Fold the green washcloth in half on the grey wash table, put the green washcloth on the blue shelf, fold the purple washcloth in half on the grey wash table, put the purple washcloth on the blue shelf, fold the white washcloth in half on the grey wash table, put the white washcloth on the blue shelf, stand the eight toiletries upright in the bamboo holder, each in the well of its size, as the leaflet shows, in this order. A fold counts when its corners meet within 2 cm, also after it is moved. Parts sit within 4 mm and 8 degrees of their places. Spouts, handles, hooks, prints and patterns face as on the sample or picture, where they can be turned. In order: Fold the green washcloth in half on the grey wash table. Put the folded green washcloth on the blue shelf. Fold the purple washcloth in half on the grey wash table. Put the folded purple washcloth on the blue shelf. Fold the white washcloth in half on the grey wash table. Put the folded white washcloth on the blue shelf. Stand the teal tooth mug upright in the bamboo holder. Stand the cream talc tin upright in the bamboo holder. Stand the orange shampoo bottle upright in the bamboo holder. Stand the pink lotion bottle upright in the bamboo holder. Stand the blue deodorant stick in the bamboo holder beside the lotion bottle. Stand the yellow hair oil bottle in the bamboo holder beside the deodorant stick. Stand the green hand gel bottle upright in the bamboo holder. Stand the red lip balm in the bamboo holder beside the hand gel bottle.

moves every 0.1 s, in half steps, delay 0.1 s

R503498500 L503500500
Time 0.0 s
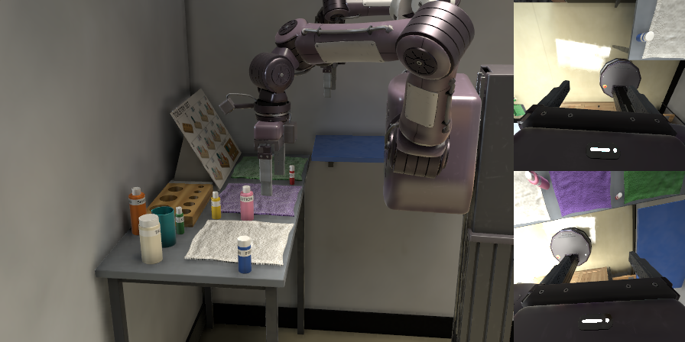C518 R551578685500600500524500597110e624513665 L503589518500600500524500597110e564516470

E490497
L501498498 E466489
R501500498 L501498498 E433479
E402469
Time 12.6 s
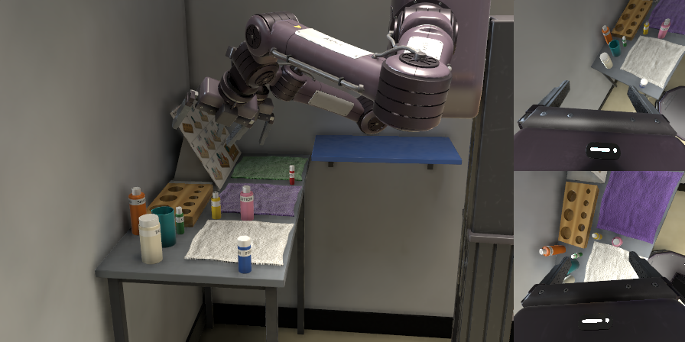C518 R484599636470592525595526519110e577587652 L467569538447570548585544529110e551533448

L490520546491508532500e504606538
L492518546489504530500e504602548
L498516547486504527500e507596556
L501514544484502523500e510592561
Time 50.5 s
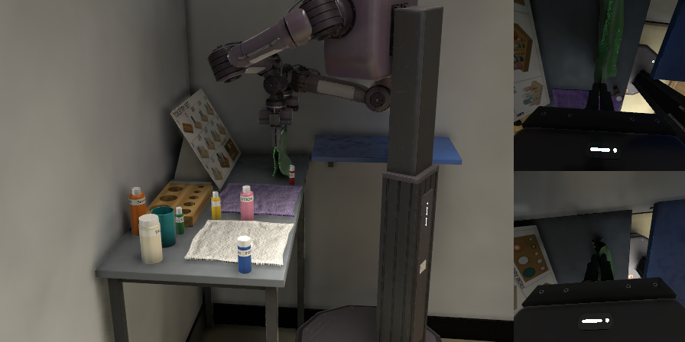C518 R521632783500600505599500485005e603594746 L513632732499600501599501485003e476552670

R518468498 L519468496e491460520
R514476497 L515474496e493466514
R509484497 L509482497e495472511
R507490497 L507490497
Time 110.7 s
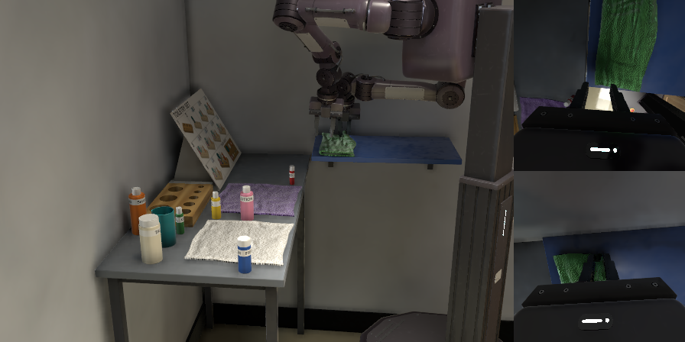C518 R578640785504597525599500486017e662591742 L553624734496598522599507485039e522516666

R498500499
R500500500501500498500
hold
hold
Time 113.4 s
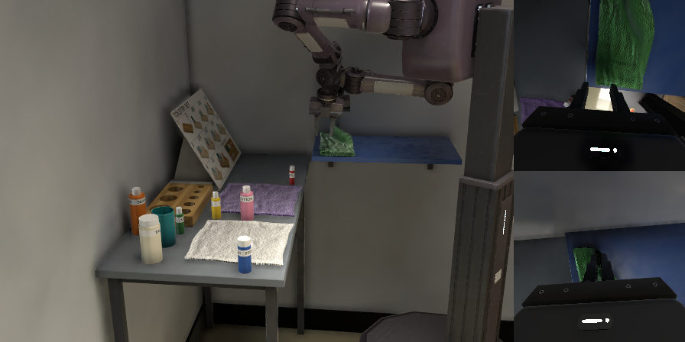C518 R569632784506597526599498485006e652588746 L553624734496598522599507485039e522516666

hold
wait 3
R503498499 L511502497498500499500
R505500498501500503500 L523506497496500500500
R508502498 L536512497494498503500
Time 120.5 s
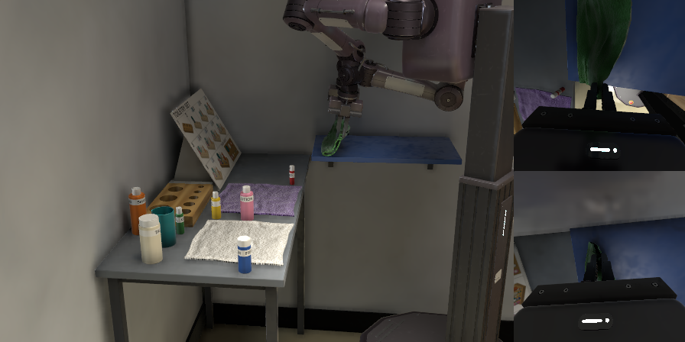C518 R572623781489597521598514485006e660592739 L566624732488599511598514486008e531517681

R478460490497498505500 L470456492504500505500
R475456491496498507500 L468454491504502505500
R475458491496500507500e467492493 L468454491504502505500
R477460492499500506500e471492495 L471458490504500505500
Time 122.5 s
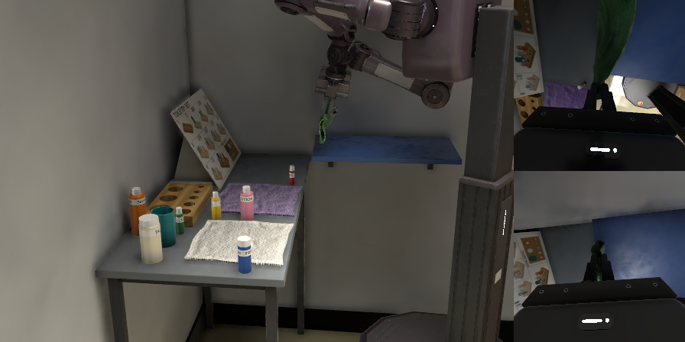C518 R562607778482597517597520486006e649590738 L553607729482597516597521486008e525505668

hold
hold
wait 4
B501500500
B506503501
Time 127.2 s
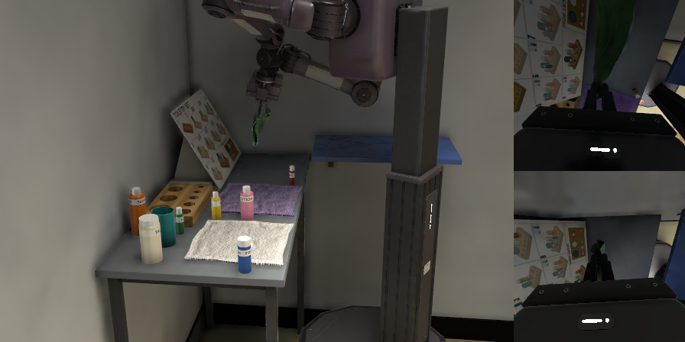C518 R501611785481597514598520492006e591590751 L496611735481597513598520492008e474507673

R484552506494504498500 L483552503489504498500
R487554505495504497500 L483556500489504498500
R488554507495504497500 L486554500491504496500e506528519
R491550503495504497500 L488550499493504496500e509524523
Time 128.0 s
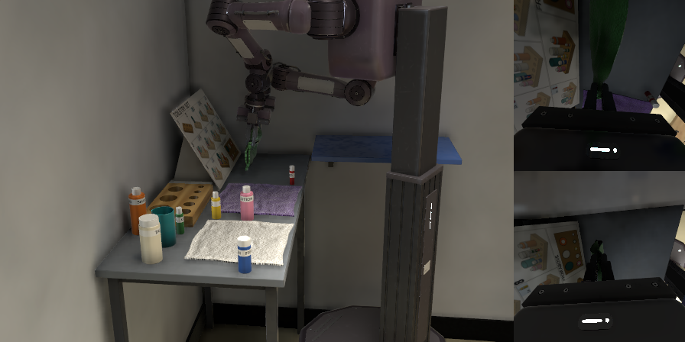C518 R496633787487599507598514486006e586589747 L490633736486599502598514486008e476520680

R521522497499500497500 L521520495
R524522497499500497500 L523520494499500497500
R525520495499500497500 L525520495
R525520495499500497500 L524522497499500497500
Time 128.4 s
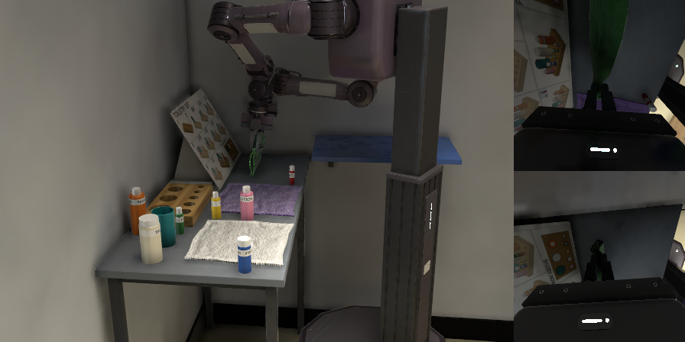C518 R499638786489599507598512486006e588590746 L494638735489599502598511486008e477523681

R527522496499500497500 L527524496
R528524495501502496500 L528526495499500497500
R531528494 L531526494499500497500
R531526494499500497500 L532526492499500497500
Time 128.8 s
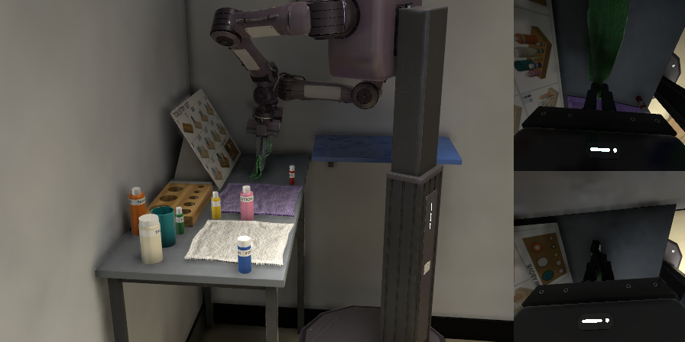C518 R505643785492599507598509485006e592591745 L499643735491600501599509486008e478528683

R533526494 L533524494
R531524494499500497500 L529524496501500498500
R528522495 L528522495501500496500e509514511
R527520496499500497500 L526520494e509512511
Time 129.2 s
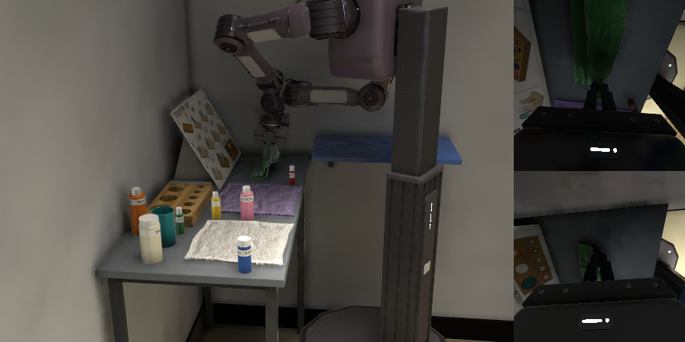C518 R512650784493600506599507485006e598593742 L506650733493600501599507486008e480533685

R527520496499500497500 L525520495
R528520495499500497500 L528522495499500497500
R528520495499500497500 L528520495
R526518494499500497500 L525518495
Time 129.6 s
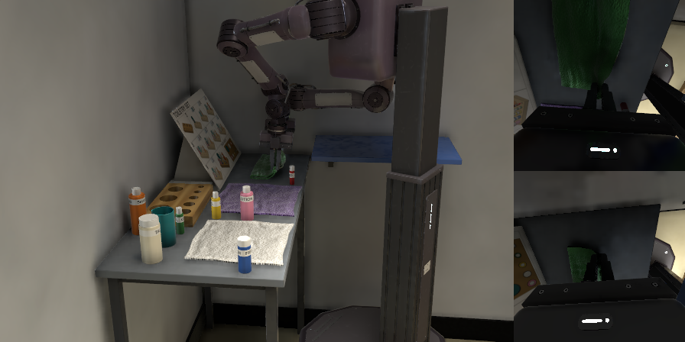C518 R517654784495600506599506485006e601594741 L511654733495600501599505486008e482536687

R523518494 L523518494501500498500
R521516495501500498500 L521516495499500497500
R518512495 L519512496
R514508497499500497500 L514508497
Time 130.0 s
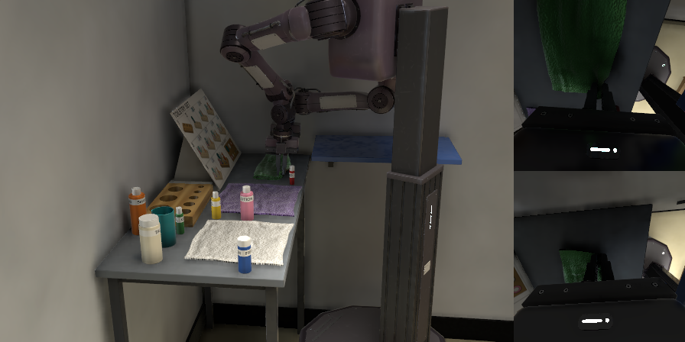C518 R522659783497600506599504486006e605594739 L517659732496600500599504486008e484541688

R508504498 L509504497501500498500
L504502498
R504502498
hold
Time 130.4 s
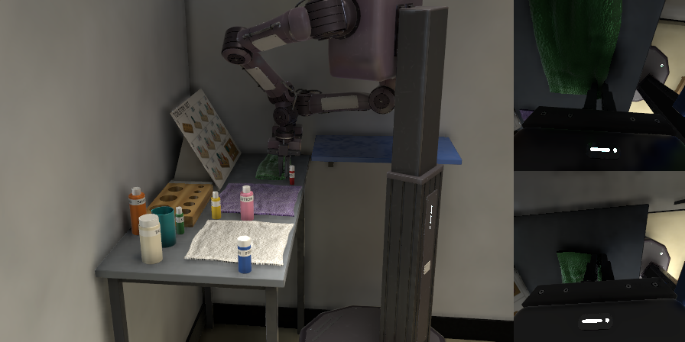C518 R523659783497600506599504486006e605594739 L518660732497600501599504486008e485541688

hold
R504504498 L501502498
R504504498500500500509 L501502498500500500507
R501504498 L501502498
R501504498501500498517 L501502498500500500512
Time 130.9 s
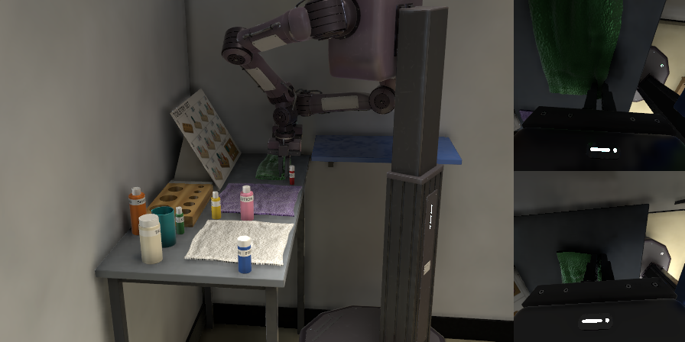C518 R523660783497600506599504486007e605594739 L518660732496600501599504486008e485542688

R498502499 L498502499
R496500499500500500508 L496500499500500500505
R493500500 L496500499
R493500500500500500509 L496500499500500500505
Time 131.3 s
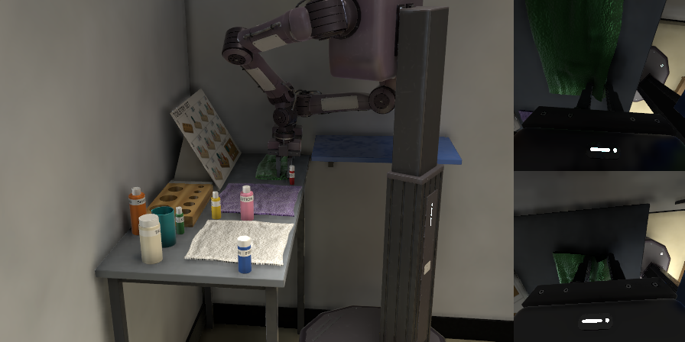C518 R523660783497600506599503486031e605594739 L518660732497600501599503486024e485542688

R494500498
R496500499500500500508 L497500498500500500506
R496500499 L497500498
R496500499500500500509 L496502499500500500505
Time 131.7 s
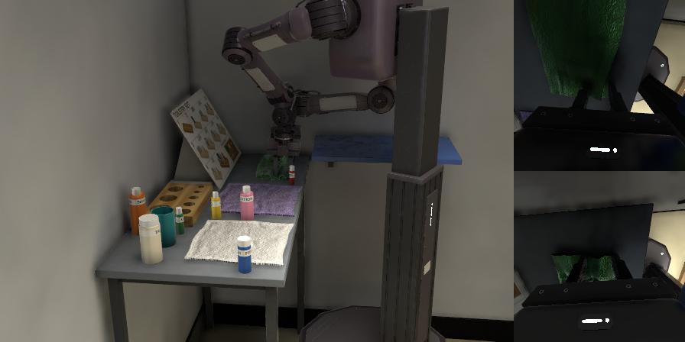C518 R522660783498600506599503486047e604594740 L517660732497600501599503486035e484542688

R496502499
R496502499500500500508 L498500499500500500506
R496500499 L496500499
R496500499
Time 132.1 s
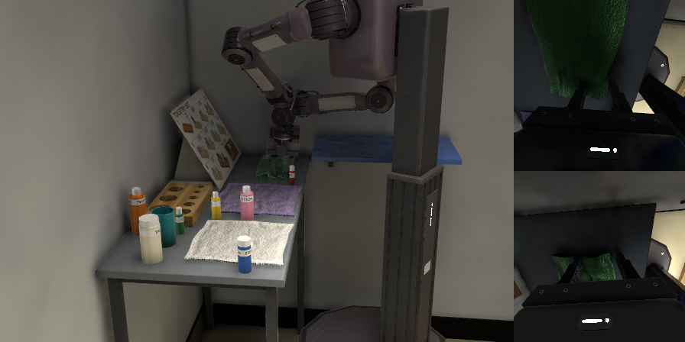C518 R521661783497600506599503486063e602594740 L517660732497600500599503485045e484542687

Le501508496
hold
hold
hold
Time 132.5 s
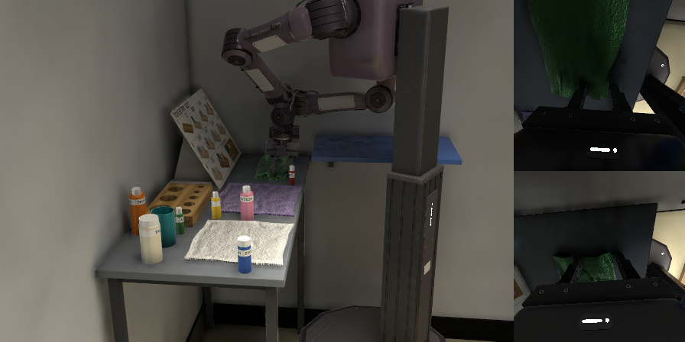C518 R521661783497600506599503486063e602594740 L516660732497600500599503486045e484542687

R499494497 L501494498
R499488497499500497500 L501488498499500497500
R501480498501500496500 L501482498499500494500
R503474499501500496500 L501476498
R501474498499500497500 L500474500
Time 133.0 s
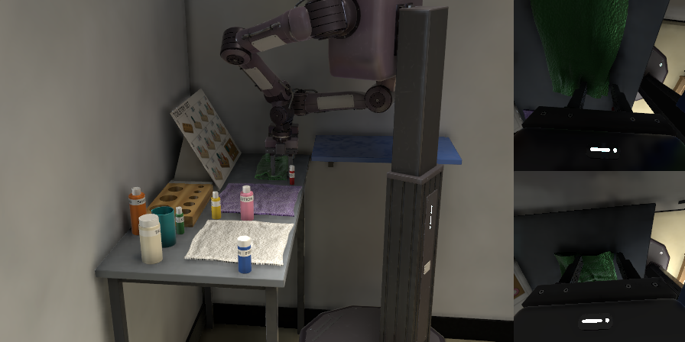C518 R520658783499600506599502486064e602594741 L516658732499600500599501486045e483541686

R497478498499500497504 L496476499501500498503
R490478500 L486478503
R482480502500500500506 L478480504500500500505
R482484502 L481484504
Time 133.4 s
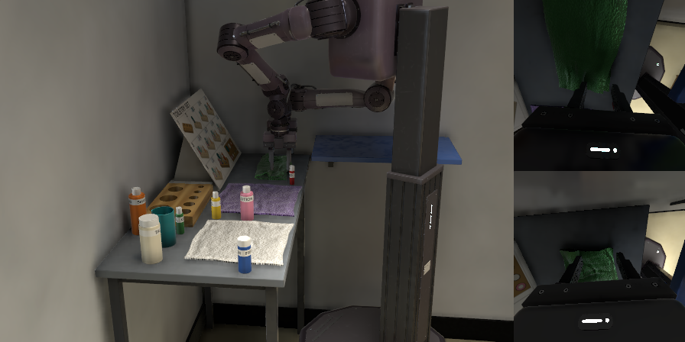C518 R519653783501600505599500486064e600593744 L514653733500600500599500486045e481537684

R487488501 L484488502
L493494500
hold
hold
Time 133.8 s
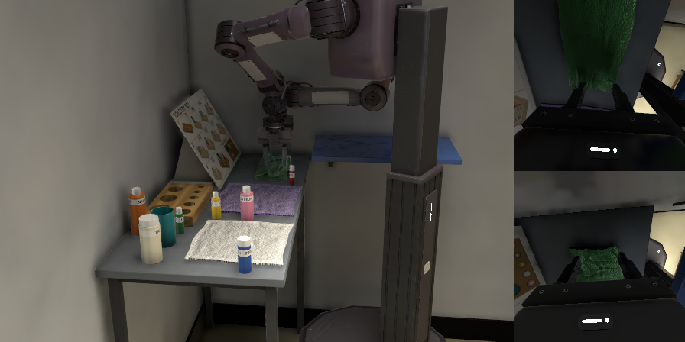C518 R516651784501600505599500486070e598593744 L511651733500600500599500486050e480536683

R501498498
hold
hold
R503502499500500500487 L501504498500500500491
R506508499500500500462 L502508497500500500476
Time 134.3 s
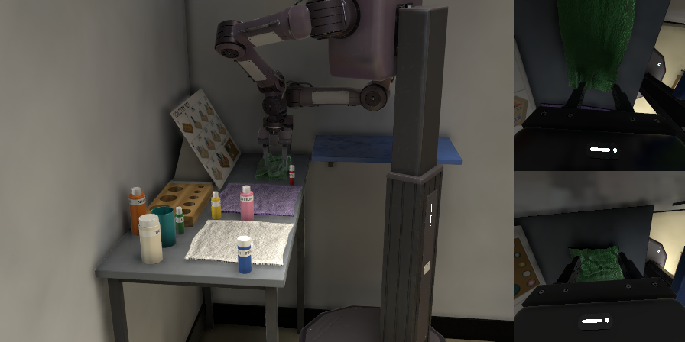C518 R516651784501600505599500486070e598593744 L511651733500600500599500486050e480536683

R507514500 L502514497
R507516500500500500460 L502518497500500500468
R506518499500500500460 L502522497
R506518499502500501471 L502522497e507510507
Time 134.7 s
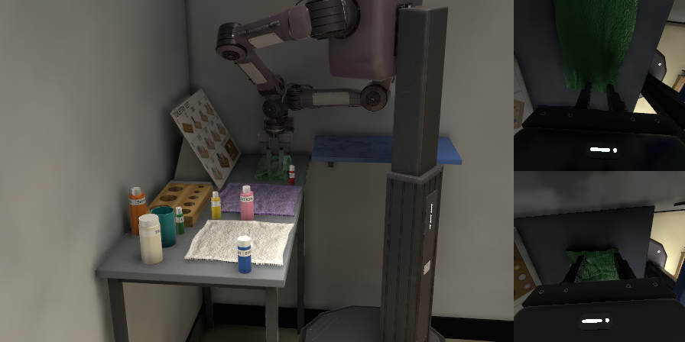C518 R517654784501600505599500485047e599593744 L511654733500600500599500486021e481538684

R504520498 L501520498
R504520498500500500500 L501516498
R501516498 L501514498
R498512499 L501512498e503518495
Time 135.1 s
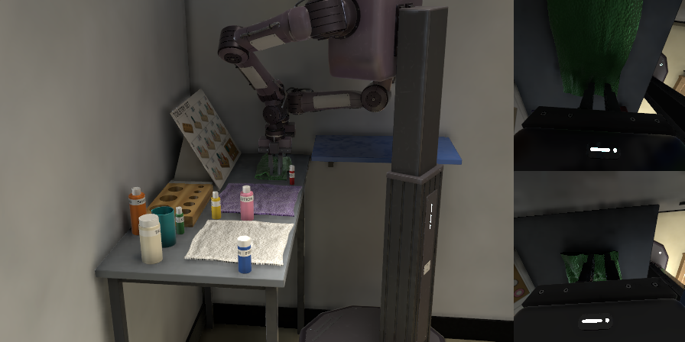C518 R518659784501600505599500485018e599593743 L511659733500600500599500486018e482540685

R498506499 L504506498e501518491
R496502499 Le500514490
R493502500 L507502497
R490500500 L509502497
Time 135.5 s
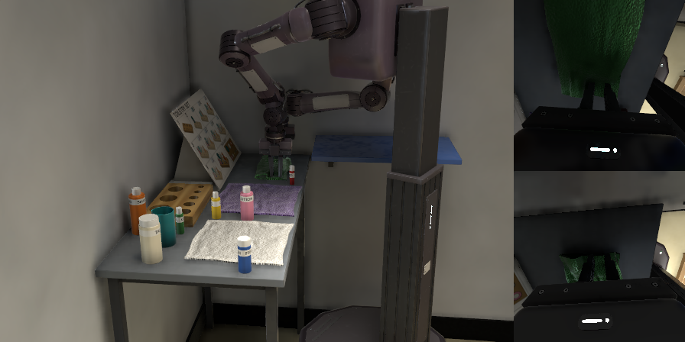C518 R517660784501600505599500485018e597593743 L511660733500600500599500486018e482544683

R489500502 L512502496
R489500502 L512502496
R490500500 L511500498
L509500497
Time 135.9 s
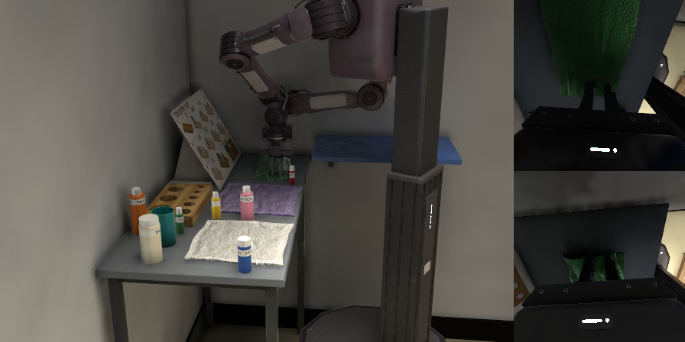C518 R515660785501600505599500485018e595592744 L513660733499600500599501486017e482544683

R498500499
hold
hold
L507502497
R502500497
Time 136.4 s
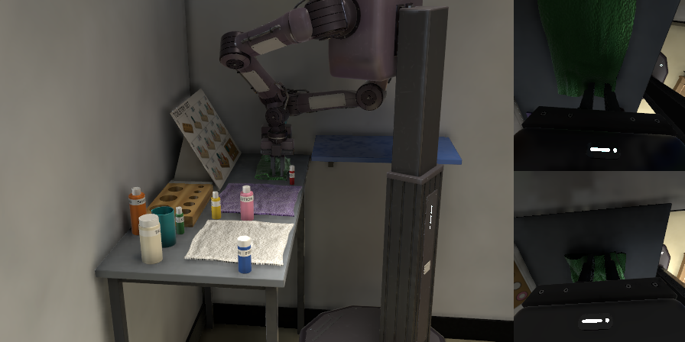C518 R514660785501600505599500485018e595592744 L513660733500600500599500486018e482544683

R507500497 L507502497
R509502497 L509500497
R513502495 L511500495
R515500496 L512502496
